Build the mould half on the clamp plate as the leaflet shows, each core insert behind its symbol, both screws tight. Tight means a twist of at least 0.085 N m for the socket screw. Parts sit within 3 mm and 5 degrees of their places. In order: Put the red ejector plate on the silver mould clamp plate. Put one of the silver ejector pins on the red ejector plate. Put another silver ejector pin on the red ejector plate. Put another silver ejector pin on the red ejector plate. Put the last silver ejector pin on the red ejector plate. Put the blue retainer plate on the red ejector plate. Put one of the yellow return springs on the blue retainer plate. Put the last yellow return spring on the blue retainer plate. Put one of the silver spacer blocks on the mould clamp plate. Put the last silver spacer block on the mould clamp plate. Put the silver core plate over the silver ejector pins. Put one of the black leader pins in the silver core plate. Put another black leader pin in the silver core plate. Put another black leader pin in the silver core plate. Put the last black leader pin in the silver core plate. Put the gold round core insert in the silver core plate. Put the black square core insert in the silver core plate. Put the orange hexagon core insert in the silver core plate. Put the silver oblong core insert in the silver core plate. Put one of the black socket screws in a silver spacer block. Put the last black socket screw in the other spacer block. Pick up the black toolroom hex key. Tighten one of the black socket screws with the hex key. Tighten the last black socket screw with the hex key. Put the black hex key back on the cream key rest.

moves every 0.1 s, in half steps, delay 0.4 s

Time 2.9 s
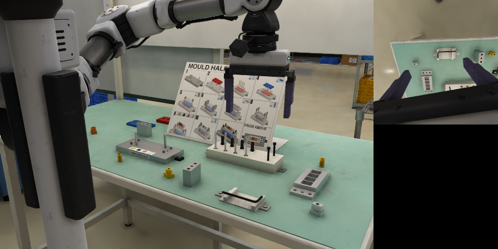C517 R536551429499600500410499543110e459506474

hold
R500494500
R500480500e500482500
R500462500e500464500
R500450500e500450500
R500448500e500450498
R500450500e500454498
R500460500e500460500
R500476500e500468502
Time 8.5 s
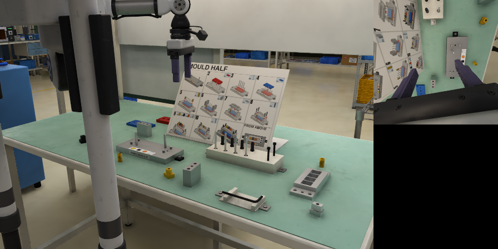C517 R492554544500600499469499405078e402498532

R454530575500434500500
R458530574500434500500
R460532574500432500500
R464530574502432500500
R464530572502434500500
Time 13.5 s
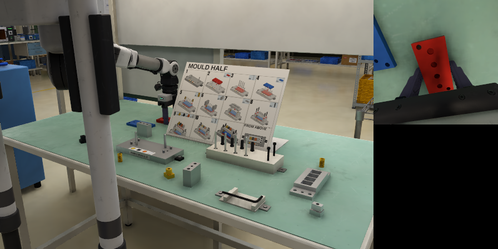C517 R480612615499600500559500581056e432529543

R433438439
R424446422
R421454406
R429462398
R438466389
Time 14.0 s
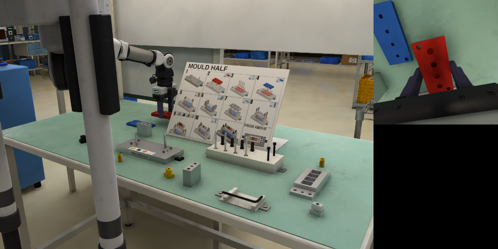C517 R472601608499600501559500581056e417518541

R452472382
R469476375
R485482371e439464445
R503486370e444494455
R517490371e458500466
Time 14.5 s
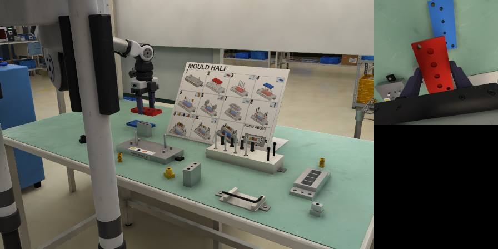C517 R456592586499600501558500581056e395506531

R534494376e479494481
R544498382e488512497
R549504397500502498500e501524510
R546508417e511520517
R535510444
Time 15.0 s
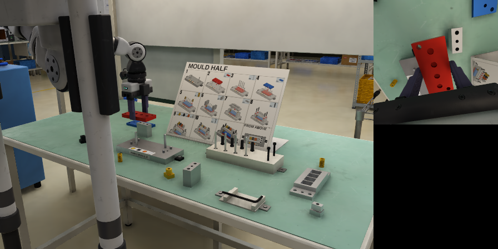C517 R456588551499600500558500581056e379498517

R524512463
R511508481
hold
R500500500
hold
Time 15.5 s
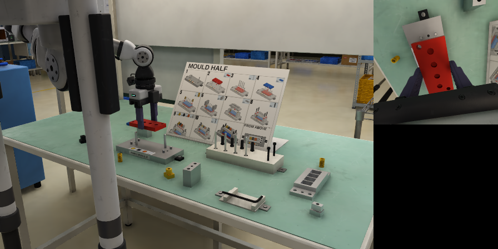C517 R466590533500600500559500581056e381502521

hold
R502504498500498500500
R504508496
R504508496
R502506498
R500508500
R500510500
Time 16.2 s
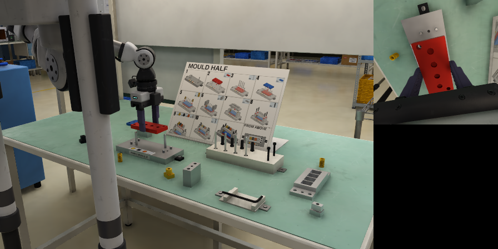C517 R467592532500600500558500581056e382502522

R500510500
R500510500
R500514500
R500522500
R500526500
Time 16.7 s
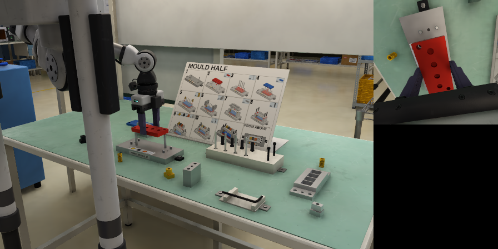C517 R467594531500600500558500581056e383504523

R500528500
R500526500
R500526500
R500526500
R500526500
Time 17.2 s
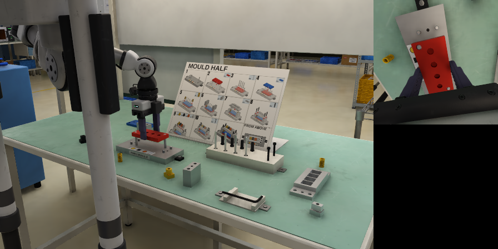C517 R467599531500600500558500581056e383507524

R500518500
R500510500
hold
hold
R500504500500500500510
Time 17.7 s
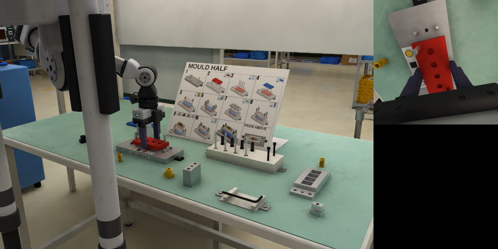C517 R467606531500600500558500581056e384511526

R500504500500500500509
hold
hold
hold
hold
hold
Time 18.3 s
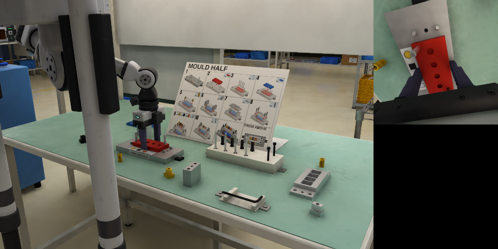C517 R467607531500600500558500581066e385511526

hold
R500482500
R502462500500502500460
R512440497500516500460
R528430491500534500460
R549430485500552500462
R567438480500562500500
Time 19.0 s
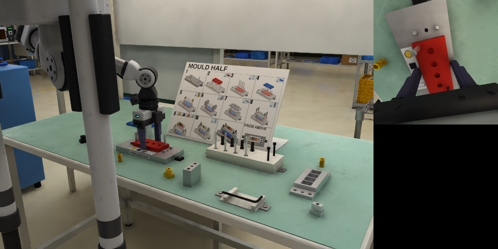C517 R467604531500600500559500581065e384509525

R579452478500566500500
R583462476500566500500
R585470476500566500500
R585474476500566498500
R585480476500568500500
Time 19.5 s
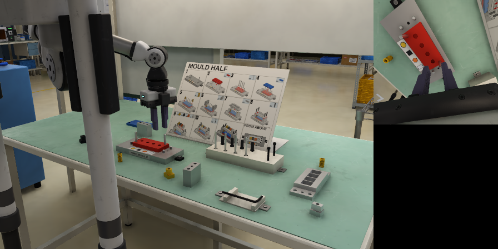C517 R480588528500600500587500549022e394501529

R585484476500568500500
R587490475500568500500
R585496476500566498500
R579500478500560498500
R569506480500554500500
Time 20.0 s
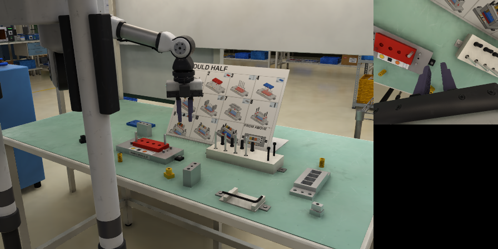C517 R501582522499600500600501493022e415502537

R551512485500540500500
R532516492500528498500
R514512497
hold
R500500500502500500500
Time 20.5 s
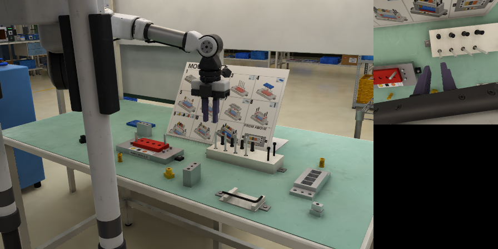C517 R519583516499600499584500446022e434506541

R500500500
hold
R498508502e498512502
R496522506500500502500
R496534506
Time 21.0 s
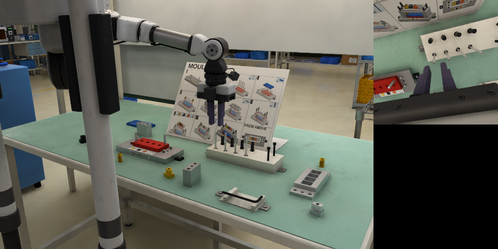C517 R521584516500600500581500441022e436507541

R500536504
R500534500
R500530500
R500524500
hold
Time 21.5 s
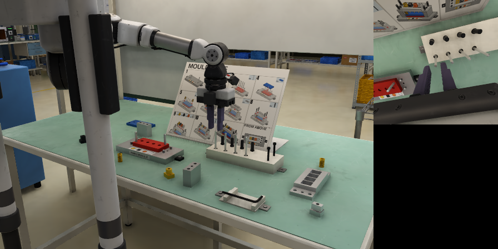C517 R520590517499600500581501441022e437510542

hold
hold
R500500500500500500478
hold
hold
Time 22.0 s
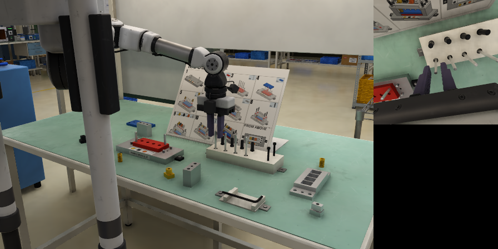C517 R521594517499600500581501441022e437513542

hold
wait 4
R500484500
R498466500
R496448500
R488444503
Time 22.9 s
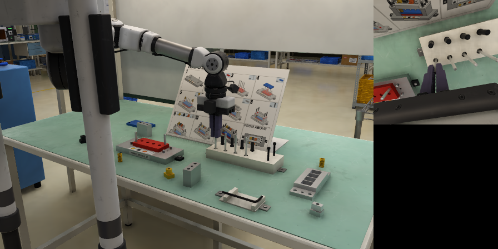C517 R521594517499600500581501441005e437513542

R463446512
R433452522
R405458531
R392466536
R384476538
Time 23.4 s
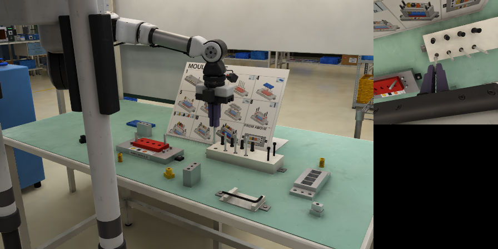C517 R519584517499600501581501441005e435508541

R380482540
R380490540
R380500538e379512438
R384514538
R390528536
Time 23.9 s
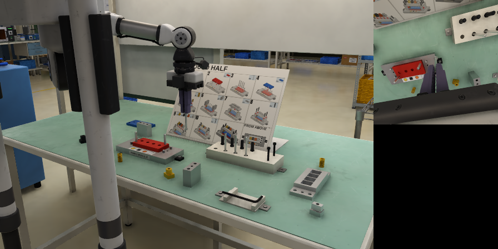C517 R491575526500600500581500441005e402502533

R411542529
R437550521
R467548512
R484538507
R496520502
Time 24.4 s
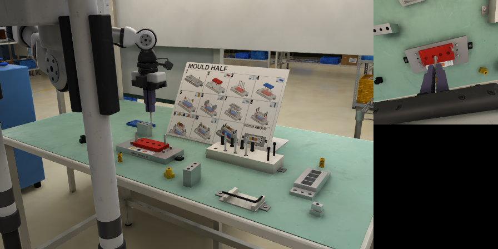C517 R466578535500600500581500441005e380505520

R500508500
hold
R500500500
hold
R500502500
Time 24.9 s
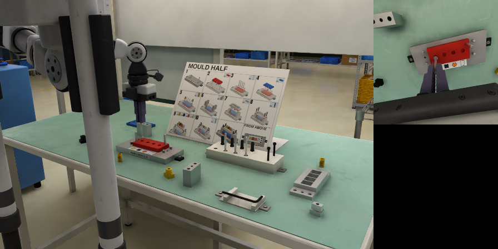C517 R459587537499600500581500441005e373510516

R498508502
R498510502
R500508502
R500506500
R500506500
R500508500
R500508500
